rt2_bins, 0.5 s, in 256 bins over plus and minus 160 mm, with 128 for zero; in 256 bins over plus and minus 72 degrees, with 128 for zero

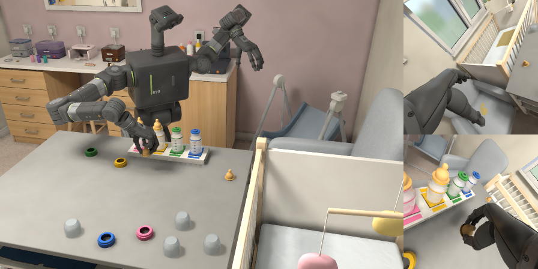R 482 -227 105, 0 -1 -100, 25 97 0, 23, tips 15 25 124, 24 63 126, 6 64 125, -10 40 58, -22 41 53. L 401 288 346, 17 4 -98, -96 -20 -17, 96, tips 15 12 123, 21 -106 124, 4 -106 125, -13 -107 122, -28 -104 102. Base. Camera 1711 -571 848, -79 38 -47, 44 90 -2

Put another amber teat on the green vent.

0 94 213 175 128 128 128 233 128 128 128 128 128 128 128 128 128 128 129 127 128 129 127 128 128 128 128 128 128 0 128 128 128 128 128 128 128 128 128 128 128 128 128 128 128 128 128 128
